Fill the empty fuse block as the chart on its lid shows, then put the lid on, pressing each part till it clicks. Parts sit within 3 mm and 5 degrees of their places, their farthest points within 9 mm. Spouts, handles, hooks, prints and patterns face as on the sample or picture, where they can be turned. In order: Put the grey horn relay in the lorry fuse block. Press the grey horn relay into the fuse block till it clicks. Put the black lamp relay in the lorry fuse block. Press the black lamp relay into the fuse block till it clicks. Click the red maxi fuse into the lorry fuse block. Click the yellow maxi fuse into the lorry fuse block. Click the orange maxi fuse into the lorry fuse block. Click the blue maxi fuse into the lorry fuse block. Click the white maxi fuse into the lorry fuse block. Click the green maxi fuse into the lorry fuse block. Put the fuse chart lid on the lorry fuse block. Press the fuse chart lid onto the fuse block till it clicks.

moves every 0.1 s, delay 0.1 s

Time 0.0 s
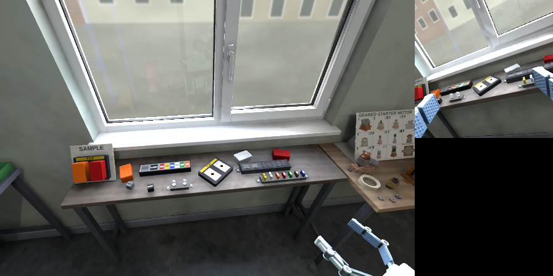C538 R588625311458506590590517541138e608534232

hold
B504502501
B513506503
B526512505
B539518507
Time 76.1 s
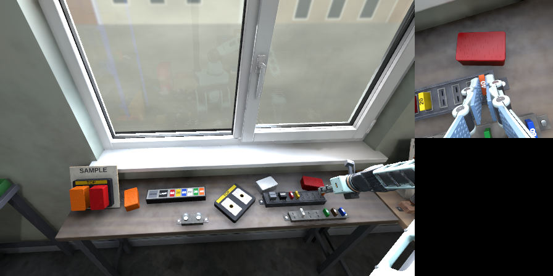C538 R634674378497588548600500506008e606549291

R500506500
R500508500
R501509500
R500511500
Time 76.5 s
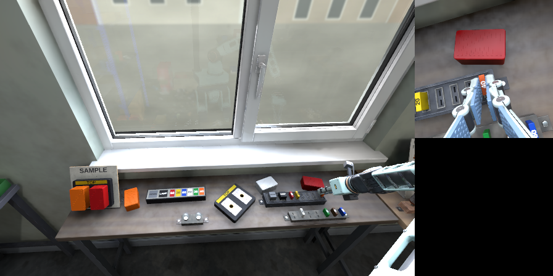C537 R635677379497588548600500506008e607551292

R500515499499500500500
R499519499
R499521498498500500500
R499526498
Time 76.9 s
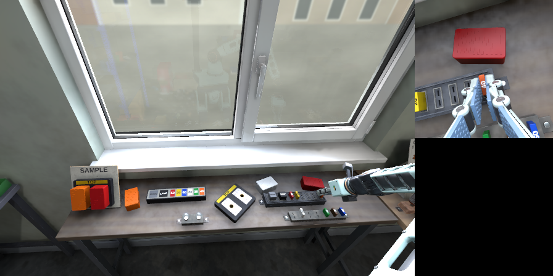C537 R635678379498587549600499506008e609552293

hold
hold
R499515499
R500509499498500501500
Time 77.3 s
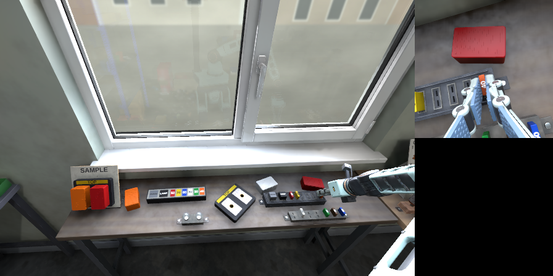C537 R635679379498587549600499506008e608553293

R500503500
R500498500499500500500
R500497500
hold
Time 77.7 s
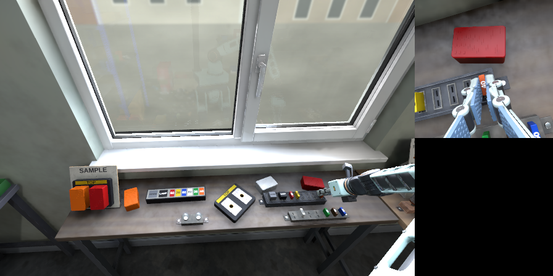C538 R634679378497588548600500506008e607552292

hold
R500497500500500500511
hold
hold
hold
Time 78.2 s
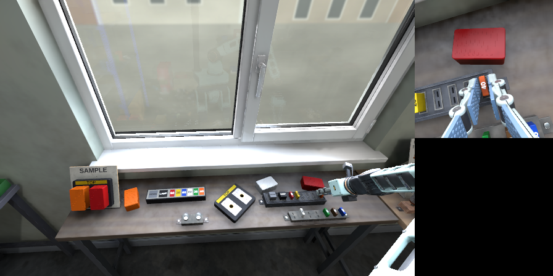C538 R634678378498588548600500506020e607552292

R500498499
R500491499
R503485495
R509482487
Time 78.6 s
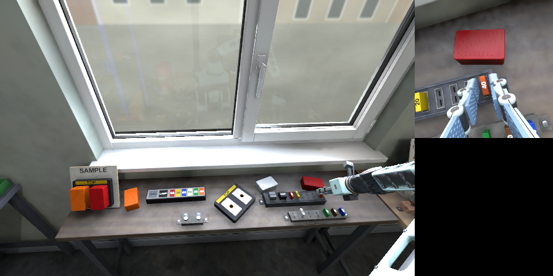C538 R635675377497588548600500506020e606549291

R518486475
R526495464
R528506460e521505468
R525513466e521511472
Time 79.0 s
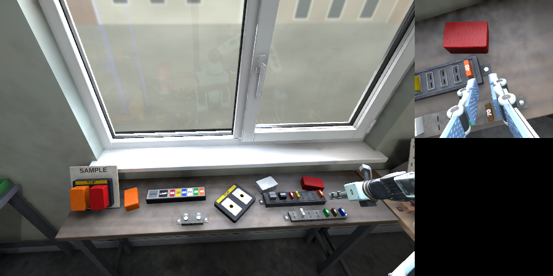C538 R644672364498588548600500506020e611547280

R516517478e515513483
R507518490e510514494
R502517497e507513500
R500515500500500500500e505511503
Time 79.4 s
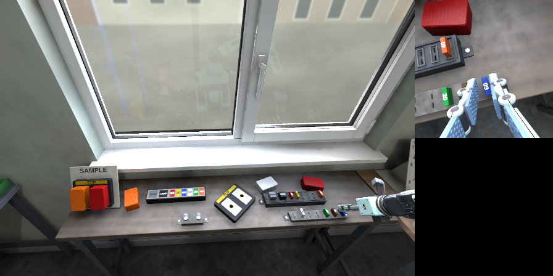C538 R648679358497587548600500506020e616552275

R500511500
hold
hold
hold
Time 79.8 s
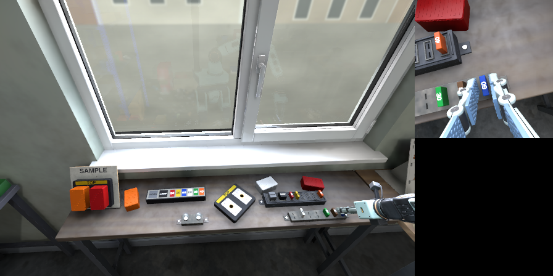C538 R648682358497587548600500506020e617555276

R500500500500500500481
hold
hold
hold
hold
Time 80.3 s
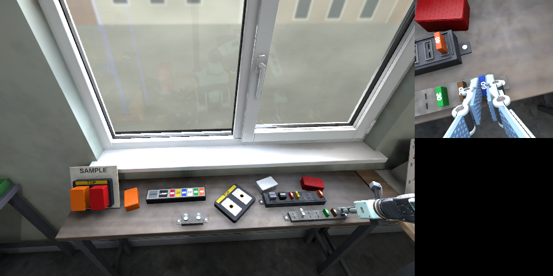C538 R648682358497587548600500506009e617555276

hold
R500497500
R500490500
R499481500
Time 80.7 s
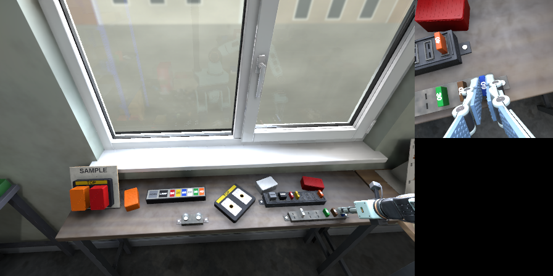C538 R648681358497587548600500506008e616553276

R499473501
R490471506
R475477513
R461487520
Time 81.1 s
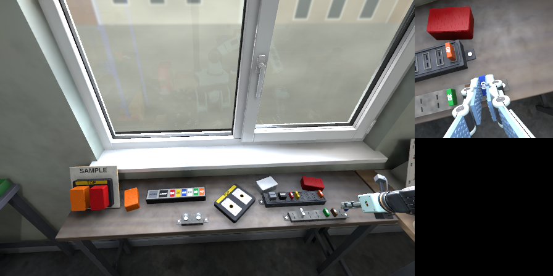C538 R645670360497587549600500506008e610544277

R455495525
R453499526
R451500526
R455504523
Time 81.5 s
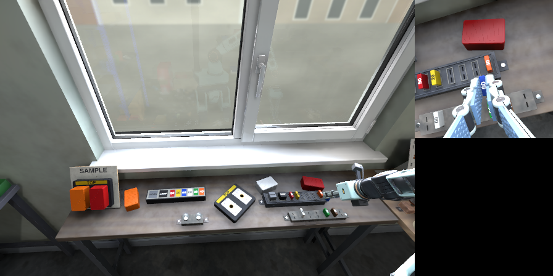C538 R626668370497588548600500506008e602539286

R464510519
R478514512
R490515505
R498511501
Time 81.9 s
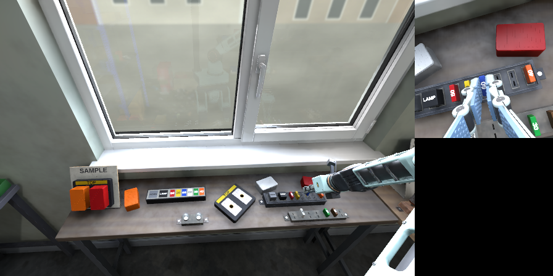C538 R613673377497588548600500506008e599541292

R501505500
hold
hold
R500501500
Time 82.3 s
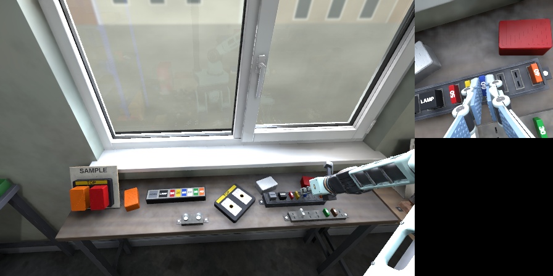C538 R613674377497587548600500506008e600542293

R500501501
R500502501
R500502500
R500504500
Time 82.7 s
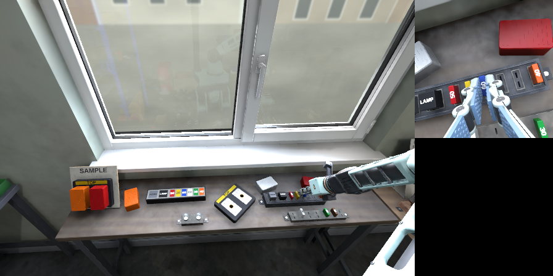C538 R613675377497588548600500506008e600543293

R500506500
R500509500
R500511500
R500516499
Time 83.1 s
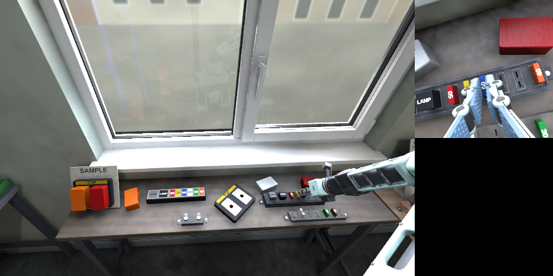C537 R613677378497587549600500506008e602545294

R499520498
R499523498498500500500
R499526498
R499526498
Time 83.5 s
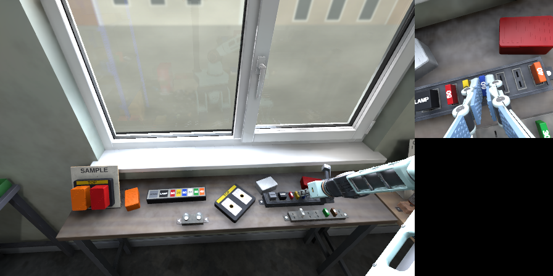C537 R614679379498587550600499507008e604547294

R499522498
R499517498
R499510499
R500504499498501501500
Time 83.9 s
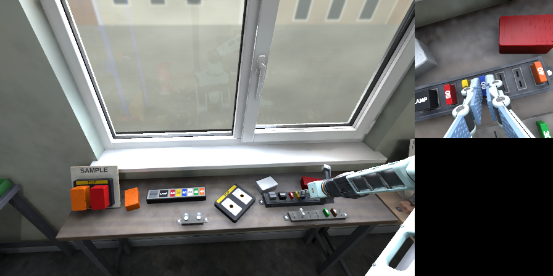C537 R613679378497587550600499506008e603546293

R500500500
R500499500499500500500
hold
hold
R500499500499500500510
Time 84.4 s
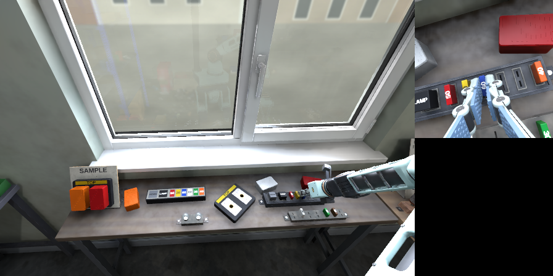C538 R613679377497587549600500506008e603546293

R500499500499500500508
hold
hold
R500497500
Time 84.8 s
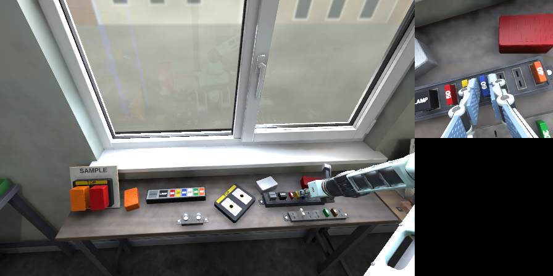C538 R613679377497587549600500506017e602545293

R500492500
R498487497498500500500
R496483493495500500500
R493484489491500500500e470478511
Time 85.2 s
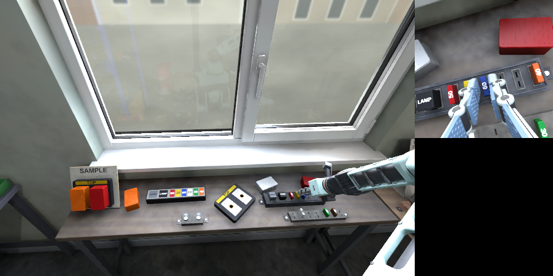C538 R612673376497589546600500506017e596540294

R490493483487500500500e463483519
R490501480484500499500e459489526
R489503479483500499500
R489504478482500499500
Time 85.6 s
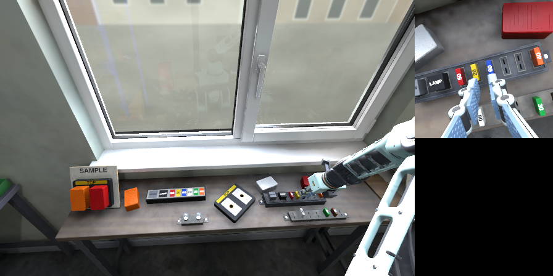C538 R609672369498596529600501506017e581534303

R490506478482500499500
R491509481484500499500
R493514485487500499500
R495517489492500499500
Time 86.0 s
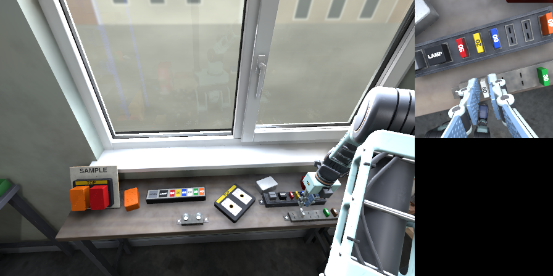C538 R605674360499600505600501506017e571537312

R498517496496500499500
R499516499
R500513500
R500509500
